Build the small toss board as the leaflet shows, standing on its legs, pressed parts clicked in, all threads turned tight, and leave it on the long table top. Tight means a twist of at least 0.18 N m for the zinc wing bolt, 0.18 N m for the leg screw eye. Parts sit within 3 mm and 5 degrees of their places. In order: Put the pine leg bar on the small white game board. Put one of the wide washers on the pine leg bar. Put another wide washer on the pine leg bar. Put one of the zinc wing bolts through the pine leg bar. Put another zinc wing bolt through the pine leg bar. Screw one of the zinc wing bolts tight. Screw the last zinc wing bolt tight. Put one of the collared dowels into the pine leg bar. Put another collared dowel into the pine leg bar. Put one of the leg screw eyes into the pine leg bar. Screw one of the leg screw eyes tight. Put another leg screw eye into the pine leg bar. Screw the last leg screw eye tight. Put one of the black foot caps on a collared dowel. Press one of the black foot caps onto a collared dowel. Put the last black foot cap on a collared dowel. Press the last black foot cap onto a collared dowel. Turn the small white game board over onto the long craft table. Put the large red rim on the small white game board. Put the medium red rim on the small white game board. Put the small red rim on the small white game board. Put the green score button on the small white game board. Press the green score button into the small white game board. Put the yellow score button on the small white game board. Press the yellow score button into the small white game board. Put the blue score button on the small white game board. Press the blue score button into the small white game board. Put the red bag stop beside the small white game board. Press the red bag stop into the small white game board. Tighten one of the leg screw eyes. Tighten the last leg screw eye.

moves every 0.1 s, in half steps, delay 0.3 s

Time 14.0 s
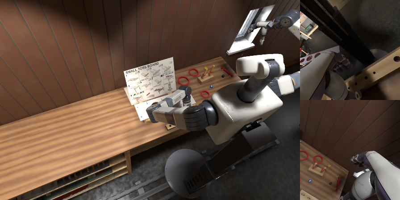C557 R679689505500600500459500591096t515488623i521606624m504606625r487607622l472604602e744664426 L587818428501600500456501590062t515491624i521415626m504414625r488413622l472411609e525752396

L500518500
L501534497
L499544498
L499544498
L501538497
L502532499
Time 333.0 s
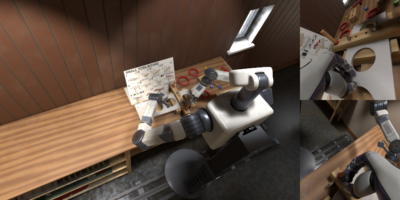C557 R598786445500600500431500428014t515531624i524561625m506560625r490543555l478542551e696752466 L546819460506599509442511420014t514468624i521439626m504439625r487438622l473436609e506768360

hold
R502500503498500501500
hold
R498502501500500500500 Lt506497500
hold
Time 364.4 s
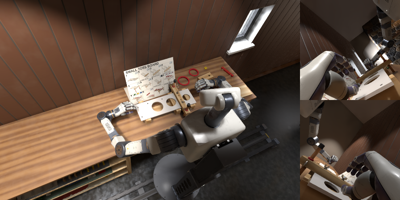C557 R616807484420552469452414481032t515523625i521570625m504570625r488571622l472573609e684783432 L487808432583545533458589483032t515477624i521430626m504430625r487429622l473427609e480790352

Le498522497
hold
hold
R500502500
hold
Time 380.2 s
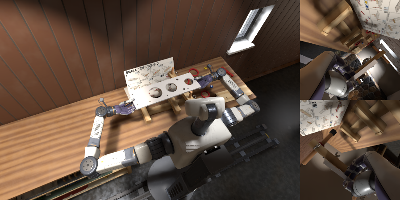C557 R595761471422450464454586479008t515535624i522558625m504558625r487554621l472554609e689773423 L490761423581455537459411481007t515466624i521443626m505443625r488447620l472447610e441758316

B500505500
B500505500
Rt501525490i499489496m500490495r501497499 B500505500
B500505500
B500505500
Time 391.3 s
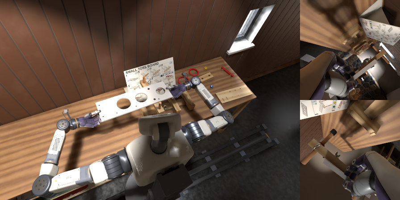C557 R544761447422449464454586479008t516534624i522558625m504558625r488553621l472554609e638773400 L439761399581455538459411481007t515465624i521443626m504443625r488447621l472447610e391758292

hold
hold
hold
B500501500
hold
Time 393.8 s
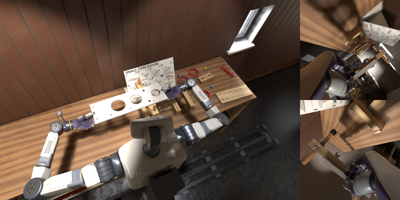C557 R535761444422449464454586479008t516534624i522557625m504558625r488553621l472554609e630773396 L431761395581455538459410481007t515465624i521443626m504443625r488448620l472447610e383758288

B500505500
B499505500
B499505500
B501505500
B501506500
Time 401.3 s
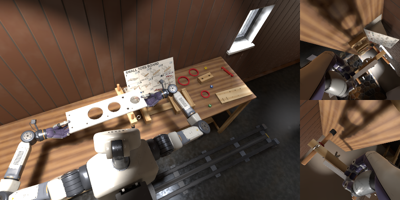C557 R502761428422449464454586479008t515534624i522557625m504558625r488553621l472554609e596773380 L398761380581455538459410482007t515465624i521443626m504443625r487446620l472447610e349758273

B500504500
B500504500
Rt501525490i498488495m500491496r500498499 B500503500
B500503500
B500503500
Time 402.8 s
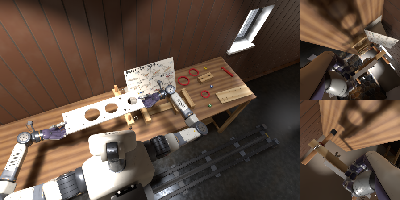C557 R498761426422449464454586479008t515534624i520557625m503558625r488553621l472554609e592773378 L393761378581455538459410482007t515465624i521443626m504443625r487446620l472447610e345758271

B500506500
B500507500
B500508500
B500509500
B500510500
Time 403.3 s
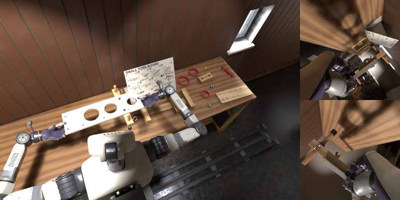C557 R497761426422449464454586479008t515534624i520557625m503558625r488553621l472554609e591773378 L392761377581456538459410482007t515465624i521443626m504443625r487446620l472447610e344758270

B500510500
B500510500
B500509500
B500509500
B500509500
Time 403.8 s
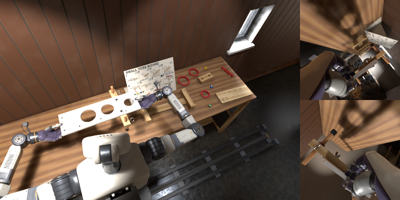C557 R492761423422449464454586479008t515534624i520557625m503558625r488553621l472554609e586773375 L387761375581455538459410482007t515465624i521443626m504443625r487446620l472447610e339758268

B500508500
B500506500
B500505500
B500504500
hold
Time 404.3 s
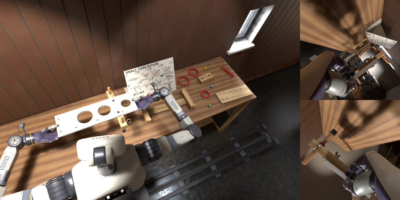C557 R487761421422449464454586479008t515534624i520557625m503558625r488553621l472554609e582773373 L383761373581455538459410482007t515465624i521443626m504443625r487446620l472447610e334758266

hold
hold
B500501500
hold
B500502500
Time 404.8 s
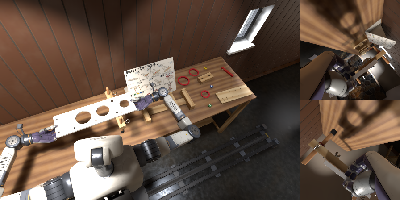C557 R486761421422449464454586479008t515534624i520557625m503558625r488553621l472554609e580773373 L381761372581455538459411482007t515465624i521443626m504443625r487446620l472447610e333758266

hold
B500502500
B500502500
B500503500
B500503500
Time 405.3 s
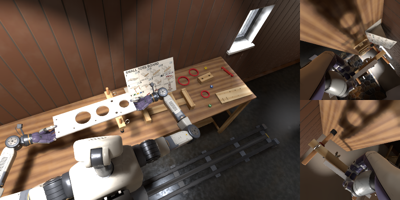C557 R485761420422449464454586479008t515534624i520557625m503558625r488553621l472554609e580773372 L381761372581455538459410482007t515465624i521443626m504443625r487446620l472447610e332758265

B500504500
B500504500
B500504500
B500504500
B500504500
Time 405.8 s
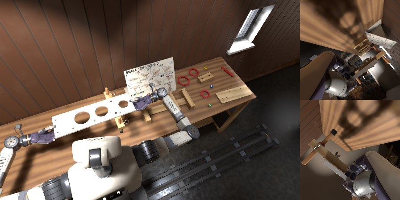C557 R484761420422449464454586479008t515534624i520557625m503558625r488553621l472554609e578773372 L379761371581455538459410482007t515465624i521443626m504443625r487446620l472447610e331758265

B500504500
B500505500
B500505500
B500505500
B500505500
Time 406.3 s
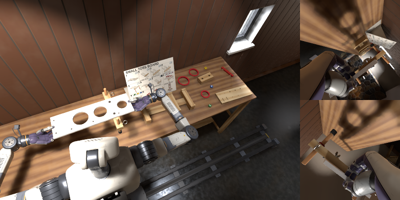C557 R482761419422449464454586479008t515534624i520557625m503558625r488553621l472554609e576773371 L377761371581455538459410482007t515465624i521443626m504443625r487446620l472447610e329758264

B500506500
B500506500
B500505500
B500505500
B500505500
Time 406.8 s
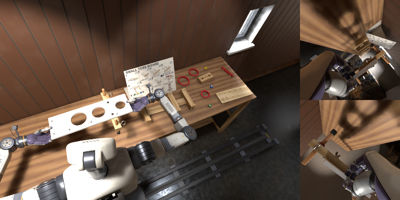C557 R479761418422449464454586479008t515534624i520557625m503558625r488553621l472554609e573773370 L375761369581455538459410482007t515465624i521443626m504443625r487446620l472447610e326758262

B500505500
B500505500
B499506500
B499505500
B501505500
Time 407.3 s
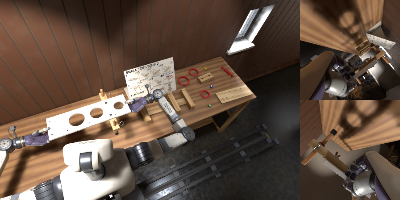C557 R477761416422449464454586479008t515534624i520557625m503558625r488553621l472554609e571773368 L372761368581455538459410482007t515465624i521443626m504443625r487446620l472447610e324758261

B501505500
B499505500
B499504500
B500504500
Rr500499500 B500504500
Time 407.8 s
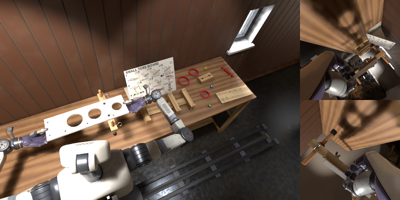C557 R474761415422449464454586479008t515534624i520557625m503558625r488553621l472554609e568773367 L369761367581455538459410482007t515465624i521443626m504443625r487446620l472447610e321758260

B500504500
B500503500
B500503500
B500503500
B500503500
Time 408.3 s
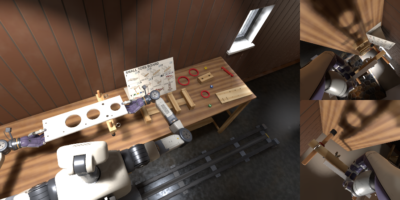C557 R472761414422449464454586479008t515534624i520557625m503558625r488554621l472554609e566773366 L367761366581455538459410482007t515465624i521443626m504443625r487446620l472447610e319758259

hold
B500502500
hold
B500501500
hold
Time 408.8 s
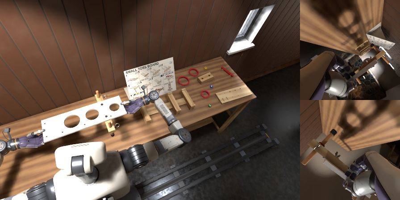C557 R471761413422449464454586479008t515534624i520557625m503558625r488554621l472554609e565773366 L366761365581455538459410482007t515465624i521443626m504443625r487446620l472447610e318758258

B500501500
B500504500
B500514500
B500525500
B500528500
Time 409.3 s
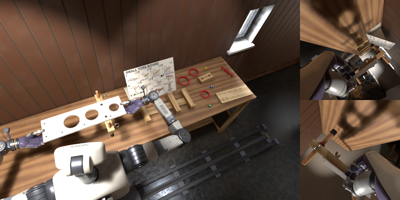C557 R470761413422449464454586479008t515534624i520557625m503558625r488554621l472554609e564773365 L366761365581456538459410482007t515465624i521443626m504443625r487446620l472447610e317758258

B500519501
hold
hold
hold
hold
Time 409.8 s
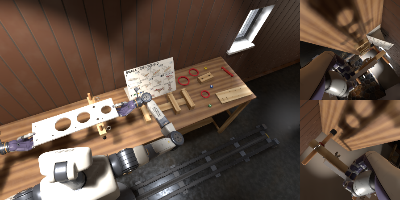C557 R458760408421450464454587480008t515534624i520557625m503558625r488554621l472554609e555773361 L354761359581455538459411481007t515465624i521443626m504443625r487446620l472447610e308758254

hold
hold
hold
hold
hold
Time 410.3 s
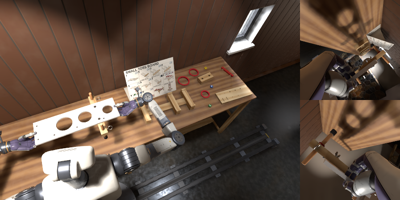C557 R460760409422450464454586479008t515534624i520557625m503558625r488554621l472554609e555773361 L356761360581455538459411481007t515465624i521443626m504443625r487446620l472447610e308758254

hold
hold
R499500498500500500500 L499500498500500500500
hold
hold
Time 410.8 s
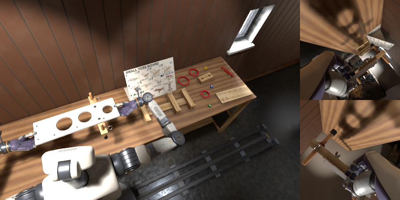C557 R460761409422449464454586479008t515534624i520557625m503558625r488554621l472554609e555773361 L356761361581455538460411481007t515465624i521443626m504443625r487446620l472447610e308758254

hold
hold
R493512500 L494514499
R486530500499500503500 L486532500503500498500
R474554500502500503500 L474558500504500499500
R462572501 L464578500504500499500t501478491i500516493
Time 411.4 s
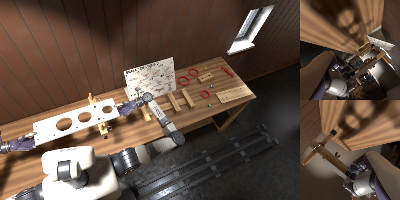C557 R460761409421450463455587480008t515535624i520558625m503558625r488554621l472554609e555773361 L356761360582456538460410482007t515465624i521443626m504443625r487446620l472447610e308758254

R458584502502500503500 L458590499506498498500
R458588502502500503500 L457594500506498498500
R458588502 L457592500506498498500i498514494
R460588500503500501500i500487495r500497499 L457590500506500498500
R461586502503500501500 L458592499506500498500
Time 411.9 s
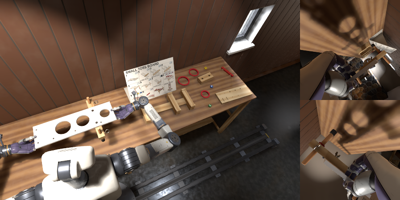C557 R453776409422450462454587482008t515535624i520558625m503558625r488554621l472554609e549781362 L349776360582456537461410480007t516465624i523443626m504443625r487446620l472447610e310765255

R462584504504500502500 L460590498504498499500
R469572501 L467574498504498499500
R481554500 L477554498
R493536500 L489538498
R500524500 L496524498
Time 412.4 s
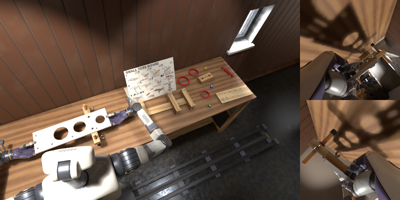C557 R443799410422451460453587485008t515535624i521558625m503558625r487554621l472554609e537793362 L338801360582454535461411476007t516465624i523442626m504442625r487446620l472447610e314777261

R503518501 L497518499
R504516502 L500516500
R504510502 L500512500e499500506
R503506501 L499506498e498498504
R504508499 L497504499
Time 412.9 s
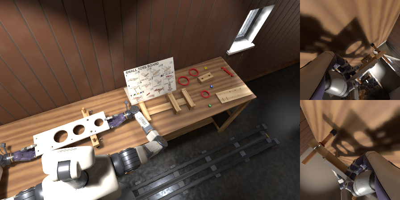C557 R439809410422452460453587485008t515535624i521558625m503558625r487554621l472554609e532797362 L335811360582454535461411475007t516465624i523442626m504443625r487446620l472447610e317782264

R506508501
Ri499489496r501497499 Lt499478492r501502499
hold
hold
L500502500500500500500t499489496i499508498m500502499r500501500
Lt500500499i500500501m500499500r499500500
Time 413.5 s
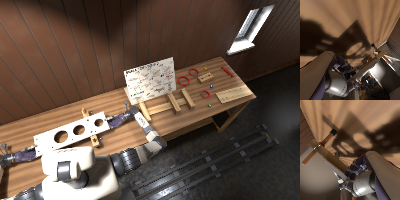C557 R439810410423451460453587486008t515534624i521557625m503557625r488553621l472554609e531797362 L335812360582454535461411475007t516465624i523443626m504443625r488447620l472447610e317782265

Lt500502500i500498500m500497500r499497500l500498500
Lt500503499i500495499m500495500r500495500l500495500
Lt500508499i500487499m500490500r500489501l500484500
Lt499511499i499487499m500489500r500488501l500484500
Lt499511500i499491500r500488501l500489500
L498500501i499497500r500492501l500493499
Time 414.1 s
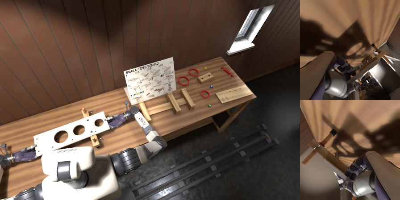C557 R439810410423451460453587486008t515534624i521557625m503557625r488553621l472554609e531797362 L335813360582454535461411475014t516469625i523441626m504440625r487444620l472445609e317782265

Lt500501500m500498500
Lt500497500i499500500
Lt500496500
hold
hold
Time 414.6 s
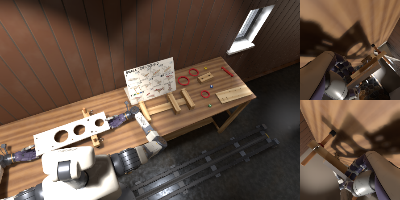C557 R440811410422451460453587485007t515534624i521557625m503557625r488553621l472554609e531797362 L335813360582454535461411475038t515482624i522428625m504429625r488429621l472427609e317782265

Lt500498500
hold
hold
Lt499498500
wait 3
L497502499t500498500
L492502496
L486504493
L476504489
R499498498500500500500 L466498484
R493494497502500496500 L454490478t500501500
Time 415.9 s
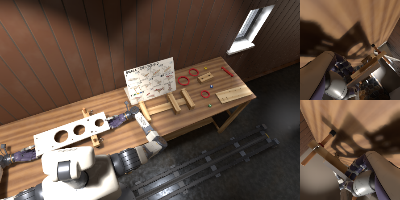C557 R440811410422451460453587485007t515534624i521557625m503557625r488553621l472554609e531797362 L334813360582454535461411475034t515477624i521428625m504429625r488429621l472426609e317782265

R489486495503500491500 L451486477
R483482492506500484500 L459488482
R480478492508500483500 L473492489
R479478490508500483500 L487496494
R479480490508500483500
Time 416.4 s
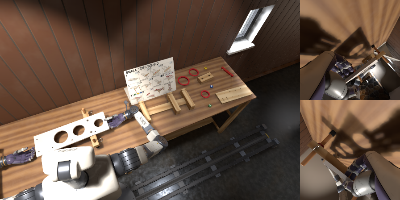C557 R439809409420457459458590488007t515534624i521557625m503557625r488553621l472554609e533796362 L324811355582454535461411475034t515477624i521428625m504429625r488429621l472426609e315781265

R480482492506500484500
R484486494504500488500
R488490496503500491500
R491494497503500493500
R493496497501500494500
